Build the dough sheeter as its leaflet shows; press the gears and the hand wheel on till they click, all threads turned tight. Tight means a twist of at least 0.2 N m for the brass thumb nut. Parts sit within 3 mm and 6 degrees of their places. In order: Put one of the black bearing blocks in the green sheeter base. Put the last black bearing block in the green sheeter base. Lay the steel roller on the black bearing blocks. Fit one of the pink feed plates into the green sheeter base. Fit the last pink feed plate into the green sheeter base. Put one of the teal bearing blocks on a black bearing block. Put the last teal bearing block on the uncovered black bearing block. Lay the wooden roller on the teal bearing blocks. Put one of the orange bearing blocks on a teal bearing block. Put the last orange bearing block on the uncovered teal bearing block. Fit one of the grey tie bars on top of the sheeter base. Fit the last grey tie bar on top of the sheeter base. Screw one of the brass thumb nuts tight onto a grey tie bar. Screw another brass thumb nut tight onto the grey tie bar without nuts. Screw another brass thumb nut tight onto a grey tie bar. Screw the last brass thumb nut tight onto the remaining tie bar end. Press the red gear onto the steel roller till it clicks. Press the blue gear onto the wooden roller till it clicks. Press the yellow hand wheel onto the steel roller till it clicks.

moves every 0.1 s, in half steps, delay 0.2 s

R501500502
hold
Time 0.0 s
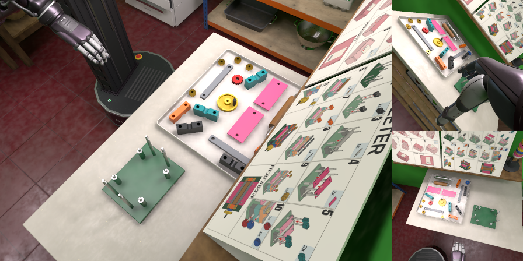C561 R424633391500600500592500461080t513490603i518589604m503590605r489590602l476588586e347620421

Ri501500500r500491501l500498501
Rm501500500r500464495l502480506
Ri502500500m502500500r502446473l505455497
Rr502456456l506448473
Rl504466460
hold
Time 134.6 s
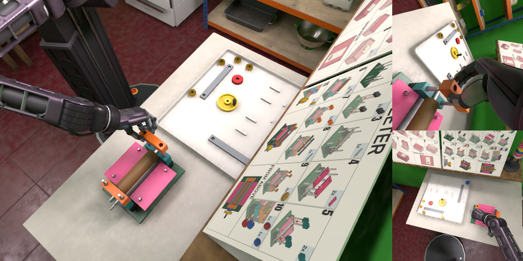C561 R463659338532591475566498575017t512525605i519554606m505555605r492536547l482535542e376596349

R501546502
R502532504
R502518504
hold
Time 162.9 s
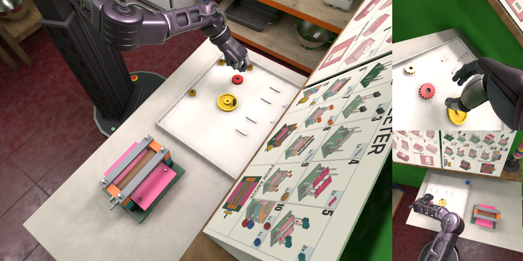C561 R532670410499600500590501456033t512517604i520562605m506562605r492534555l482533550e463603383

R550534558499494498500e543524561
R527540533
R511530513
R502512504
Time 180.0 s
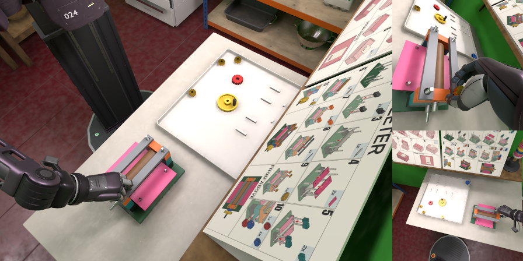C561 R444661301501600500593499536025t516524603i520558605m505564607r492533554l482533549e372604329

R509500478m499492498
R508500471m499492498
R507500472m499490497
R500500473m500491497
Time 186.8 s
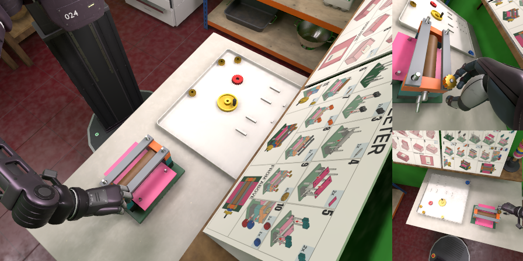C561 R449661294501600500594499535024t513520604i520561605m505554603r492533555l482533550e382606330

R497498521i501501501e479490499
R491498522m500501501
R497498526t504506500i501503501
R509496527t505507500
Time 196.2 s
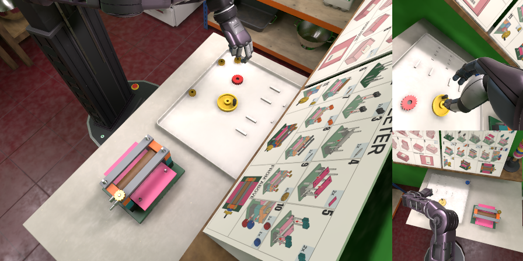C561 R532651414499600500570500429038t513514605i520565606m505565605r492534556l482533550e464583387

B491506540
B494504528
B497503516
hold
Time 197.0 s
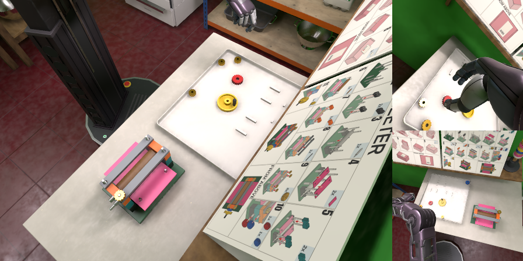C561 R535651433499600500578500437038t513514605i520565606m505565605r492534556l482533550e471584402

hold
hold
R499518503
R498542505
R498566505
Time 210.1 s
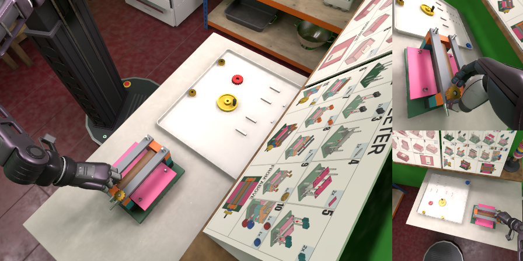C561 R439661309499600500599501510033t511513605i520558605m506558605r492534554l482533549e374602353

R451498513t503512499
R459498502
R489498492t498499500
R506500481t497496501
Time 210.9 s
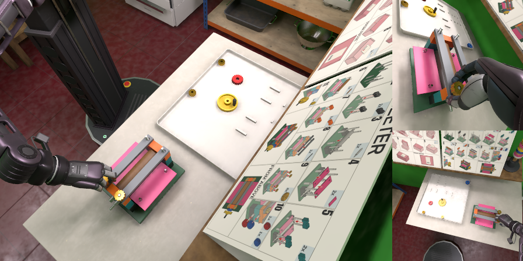C561 R435661307500600501599500511029t513520604i521561606m505563606r492534554l482533549e373603353

R490500480i498494499
R519500498i498491499m501500500
R545500514i498489498m501503501
R537498522i498491498m501504501
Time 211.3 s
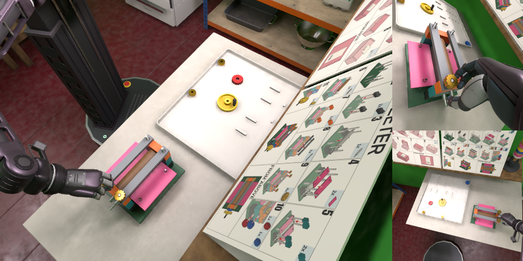C561 R435661304500600501599500510026t512520604i520563606m504554603r492534554l482533549e377602352

R510498520i500499500m500503501r500500501
R495498522t502504500i501502501
R499498525t505505500i501503501
R509496527t506506500
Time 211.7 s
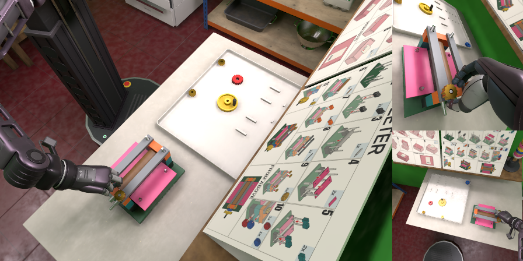C561 R439662307499600500599501510029t508516604i520557605m505558605r492534555l482533549e376602352

R511496523t507508500
R482498518t506511499
R450498511t504512499e456518519
R458498500t501507499
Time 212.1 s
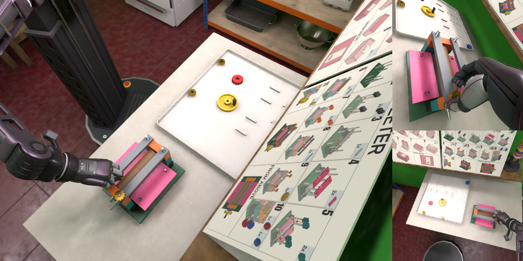C561 R437661311499600500599501510025t515521605i520558605m505559605r492534555l482533549e372602353

R491498491t498499500l500500501
R506502481t497496500m500493499
R504502476m499492498
R502502472m499491498
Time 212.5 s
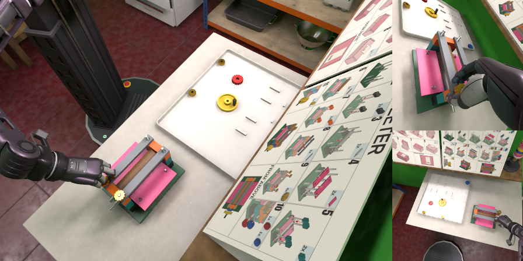C561 R434661310500600500599500511026t514522604i520558605m506564606r492534555l482533550e370604354

R500500473m499490498
R492500475m499490497
R490500480i499494499
R519500498i498491498m500499499
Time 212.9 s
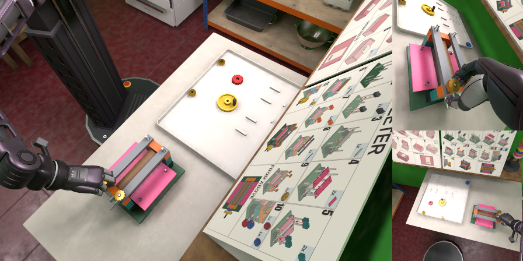C561 R434661305500600501599500511028t513520604i521565606m505556605r492534555l482533550e375603352

R547500515i498488498m501504501
R544498517i498491499m501505502
Ri500499500
Ri501503501
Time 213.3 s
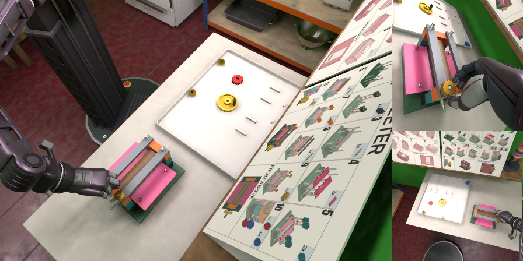C561 R440661305499600500599501510029t511515605i519555605m505558605r492534555l482533550e379601351

Rt502507500
R506498504t503508500
R502498508t503510499i500501500
R494498512t503511499
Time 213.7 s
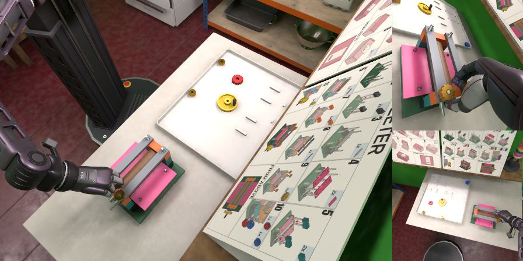C561 R440661305499600500599501510032t511514605i520558605m506558605r492534555l482533550e379601351

R492498520t504512499
R494498525t506512499
R504498527t508511498
R515498526t509512498
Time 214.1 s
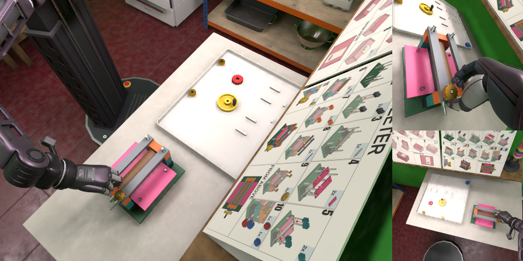C561 R438662308499600500599501510029t508516605i520559605m506558605r492534555l482533550e375602352

R502496521t509513498
R465496515499500498500t505515497
R452498506t501511497
R473500495t497498500
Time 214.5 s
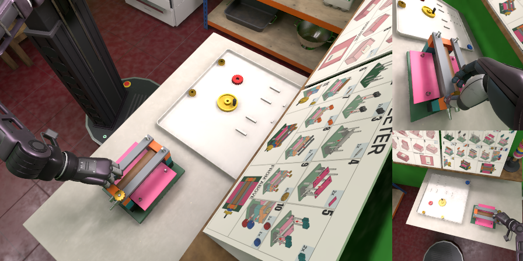C561 R435661311500600500599500510018t518528603i520559605m506559606r492534555l482533550e371603354

R500500487t495492502
R507500477t496491502m499493498
R504502471t497494501m498492498
R502502472m498491498
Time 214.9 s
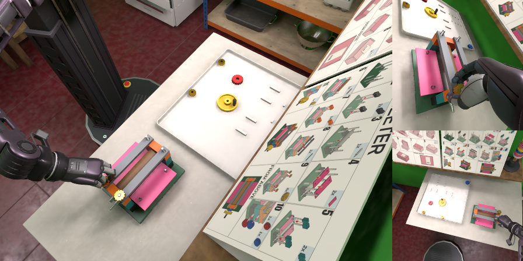C561 R434661309500600500599500511026t514523604i520559605m507564606r492534555l482533550e371604354

R497500475m499491498
R489498477i499495499m499492498
R501500488i498493499
R537500507i498489499m500501500
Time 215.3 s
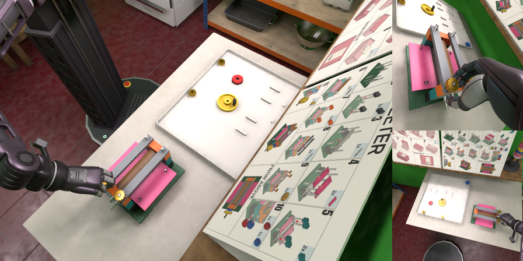C561 R434661304500600500599500511028t513520604i521566606m505555604r492534555l482533550e375602352

R545500520i498488499m501504501
R524498522i499495499m501505501
R499498521i500501500
R494498525t504505500i501503501
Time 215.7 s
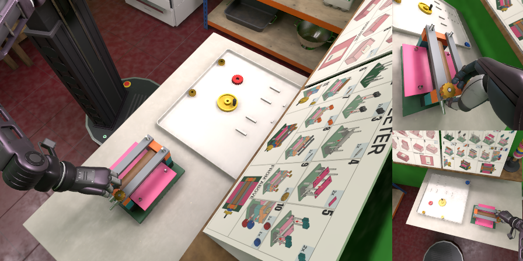C561 R439661306500600500599500510028t509516604i519555605m505558605r492534555l482533550e377601352

R504498527t505506500i501503501
R514498524t506507500
R498496519t506509499
R462498514t505512499
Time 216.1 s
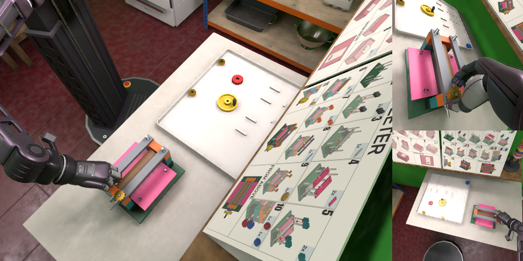C561 R439661310500600500599500510033t511513605i520558606m505559605r492534555l482533550e374602353

R452498506t502511498
R476498496t499502500
R500500487t498497500m500496499
R506502479t497496501m500492499
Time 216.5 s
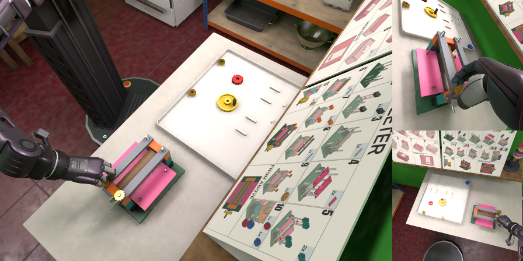C561 R433661311500600500599500511024t515525604i520558606m506565606r492534555l482533550e369604355

R503502474m499492499
R502500472t499498500m499491498
R496500473m499490498
R489500477i499496499m499492498
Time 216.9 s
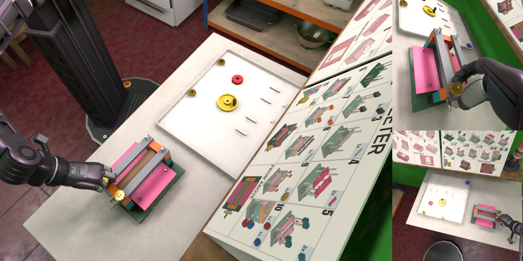C561 R435661307500600500599500511029t513521605i521562606m506561606r492534555l482533550e373603353

R501500488i498493498
R535500508i498489498m500502500
R545500520i498489498m500504501
R524498522
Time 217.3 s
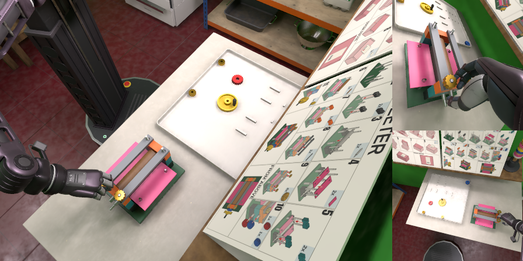C561 R436661304500600500599500510025t513520604i520560605m505554604r492534555l482533550e377602352

R501496520i500501501m500502501
R496498524t503505500i501503501
R504498527t505506500
R514496524t506507500
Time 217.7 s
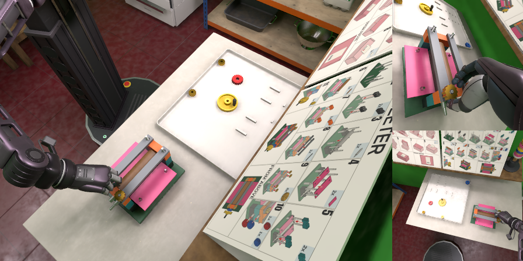C561 R438662307500600500599500510030t508515605i519557605m505558606r492534555l482533550e375602352

R499496521t507510499
R463498516t506513499
R452498506t503512498
R473498495t499502500
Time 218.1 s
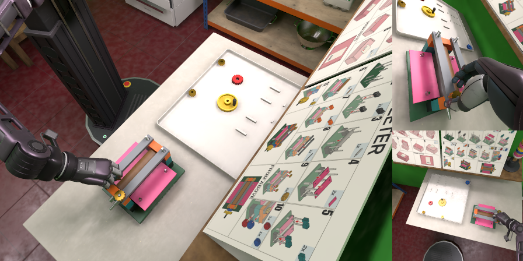C561 R437661311500600500599500510024t515521604i520558605m505558606r492534555l482533550e371603354

R500500487t498497500m500496498
R506502479t497495501m500492498
R501502475m500492497
R500500473m499491497
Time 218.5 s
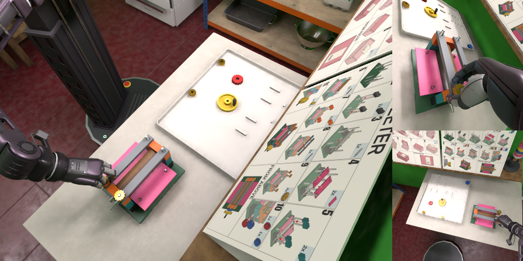C561 R434661309500600500599500511026t514522604i520558605m506564606r492534555l482533550e371603354

R498500472m499490497
R490500474m499491498
R503500488i498493499m500494499
R534498506i497490499m500502501
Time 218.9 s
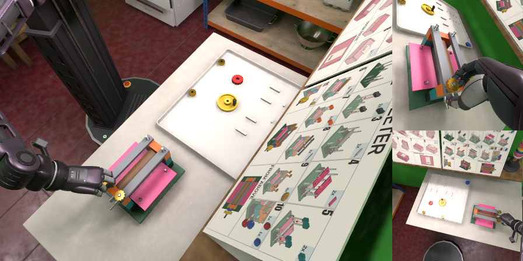C561 R434661304500600500599500511028t512520605i522566606m505555604r492534555l482533550e376602352

R545498520i498489499m500504502
R524496522500500500500i499495499m500505501
R500498522i501501500
R496498524t504505499e478514509
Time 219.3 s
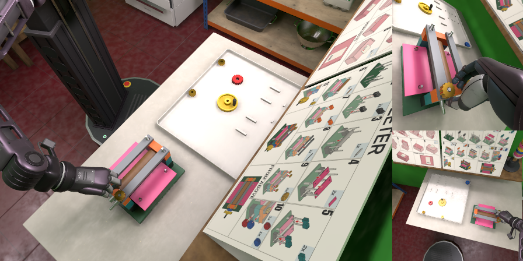C561 R439661306500600500599500510028t509516605i519555605m505558605r492534555l482533550e377601352

R503498525t505506499
R514496524t506508499
R498498519t506510499i500501500
R463498516t505512498
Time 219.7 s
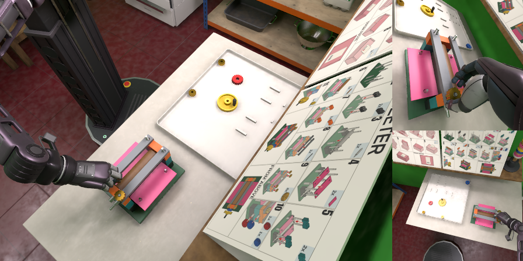C561 R439661309500600500599500510033t511513605i520558605m505559605r492534555l482533550e374603353

R452498506t502512498
R474498497t499502500
R500500487t497497501
R505502478t497495501m500492499
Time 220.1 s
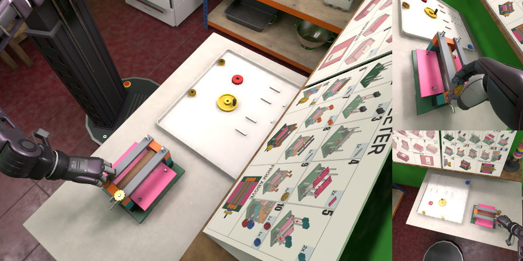C561 R434661311500600500599500511025t515524604i520559605m506565606r492534555l482533550e369605355

R507500479m500492499
R513500489m499490498
R514500497m499490498
Rm499492498
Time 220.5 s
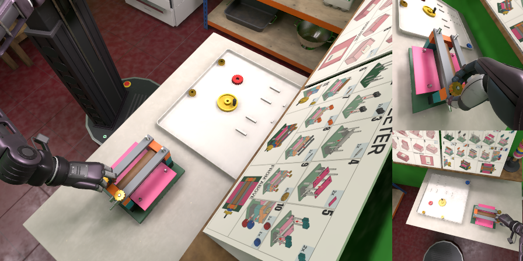C561 R436661307500600500599500511026t513520604i520559605m505559606r492534555l482533550e373603353

R504498503
Rm500497499
Rm500498499
Rt500504500i500496500
Rt500505500m501500500
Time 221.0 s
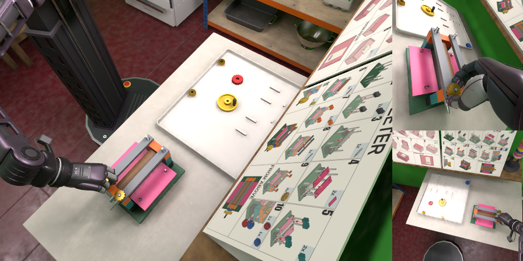C561 R436661307500600500599500510025t513520604i520559605m505556605r492534555l482533550e374603353

R502500504i500495500
Rt500501500i500499500
R502500504500502500500t502517495i499492498m499492497r500500499l501500499
R501500502500516500500t504532486i498485495m499484493r500500497l501500498
R501498502500530500500t506541477i497480492m499480490
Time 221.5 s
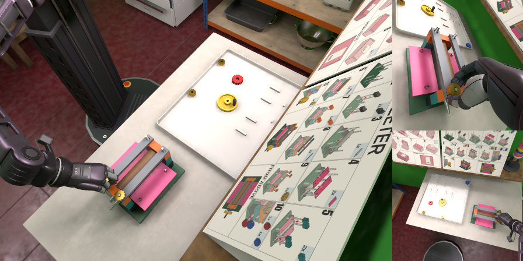C561 R436661307500600500600500510021t512522605i520555605m506556605r492534555l482533550e374603353

R502498504498540501500l501500498
R502498504500542500500t508540478i496480492m497479490r500500498l501500498
R502498504500540500500r500500498
R502498504500540500500m494478489r500500498l500500498
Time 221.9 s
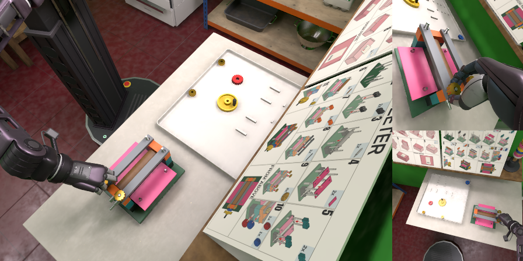C561 R436662307500600500598500482018t508524604i520554605m510556605r492534552l483533547e368603355

R502498504500542500500t512537481i498482493m494480490r500500498l500500498e482496509
R501498502500542500500t513530487i499486495m496483493r500500498
R500498500500542500500t512525490i499488496m500487495r500500498l500500498
R502498504500540500500t511527488i497487495m502490496r500501498l500501498
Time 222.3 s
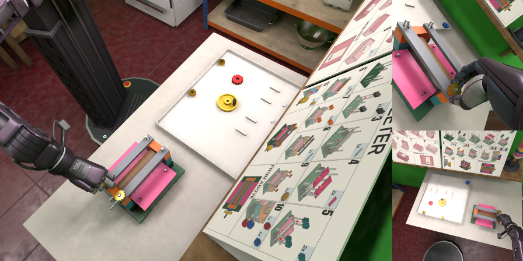C561 R436662307500600500591500458016t509524604i521554605m502553604r492534550l482533545e365602357

R503498505500542500500t510529488i496485495m500489495
R503498505500542500500t510531486i496484494m500487494
R504498505500542500500t510533484i496482493m500485493r500501499l500501500
R504498505500542500500t511534483i497481493
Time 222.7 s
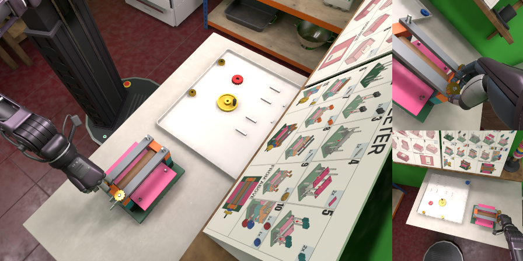C561 R436662307500600500576500435017t510524604i521555605m504554605r492534548l482534543e364600357

R504498505500542500500t511535482i497480492e511506495
R504498503500542500500t513535482r499501499l500501499
R504498503501544502500
R504498503501544502500t514533483
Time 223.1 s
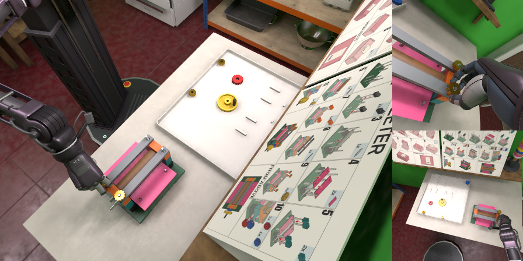C561 R436662307500600500555500416016t508525604i522554605m503553605r492535547l482535543e364600357

R506498504500542500500t515531485m502487494
R506498504500542500500t515529486i494483493m502489494
R506498504501544502500t516528487m502490495
R506498504501540502500t516526488i495484494
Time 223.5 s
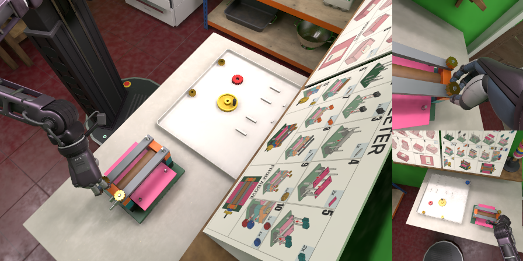C561 R436662307500600500529500404015t508526603i523555605m504552604r491536546l482535542e368600355

R509496505500526500500t516526488i497482493m500491496
Rt517529486i498481493m499490495
hold
Rt515531484i498480492m500489494
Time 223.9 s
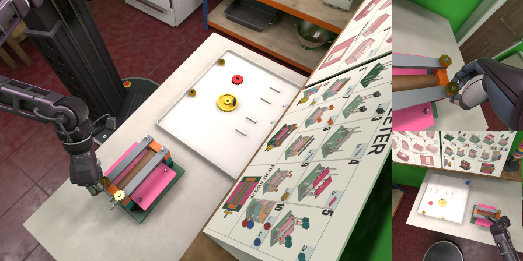C561 R435662307500600500511500401016t510525604i520556605m504552604r491536546l482535542e371600354

hold
Rt508517495i497489497m500495498
Rt499500500i499500500m499500500
Rt499498500i499502500m499503500
Rt501496500i500504500m500504500
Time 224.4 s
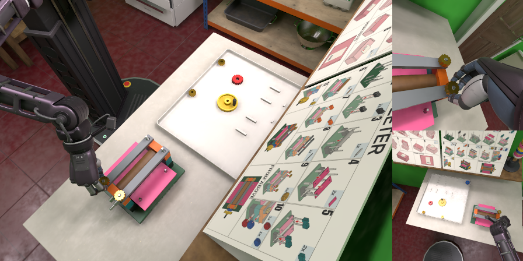C561 R436662307500600500510500401018t509524604i521557606m504553604r491536546l482535542e371600354

Rt503490500i500510500m501510501r500500501l500500501
Rt504489500i499508500m501512501r500498505l500498504
Rt502492500i499504500m502511500r500499504l500499503
Rt501498500m501504500r500498504l500499503
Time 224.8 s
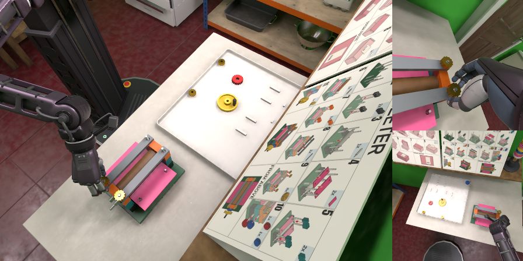C561 R437661308500600500510500401038t512514604i520565606m504564605r491535549l481534545e372600354

Rm501499500r500500504
Rl501498503
R501500502r500501503
Rt500501500r500500502l501499502
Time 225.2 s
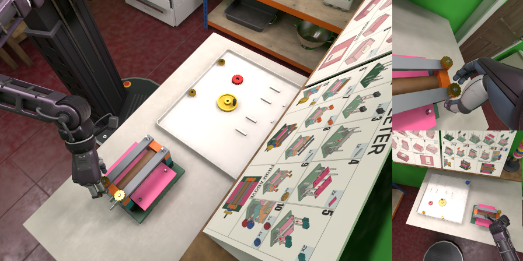C561 R437661307500600500510500401039t512513604i520565606m505565605r491534553l481533547e372600354

R501494502500492500500l501500501
R501482502500476500500l500500501
R500474504500464500500e473510513
R502472508500458500500
